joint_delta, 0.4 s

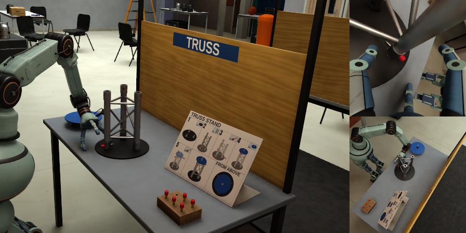R joints -25 58 89 -47 73 -125, 418 34 773, -14 -80 -58, -98 1 22, 136, tips 0 -77 147, 68 40 147, -60 40 149. Torso joints 258. Base. Camera -548 -1309 1484, 70 63 -33, 68 -73 6

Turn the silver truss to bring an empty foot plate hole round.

R464413485563551476506t500496499i503501499m486502496 B500500500
